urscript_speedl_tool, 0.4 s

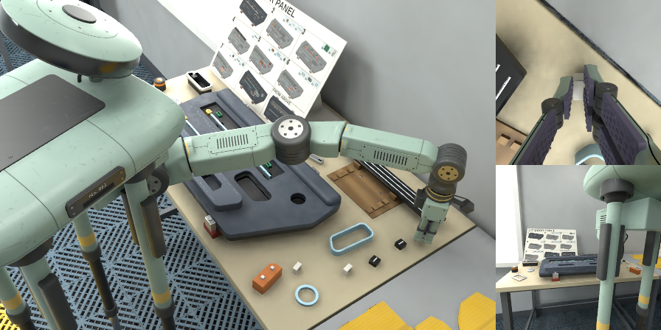R 454 1040 835, 0 100 -1, -31 -1 -95, 11. Base. Camera 1903, 0 69 72, 100 0 0

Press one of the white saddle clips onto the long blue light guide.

speedl(in_tool([-0.115, -0.045, -0.164, 0.00, -0.01, -0.16]), a=5)
rq_move(255)
set_base([0.000, 0.000, 0.000])
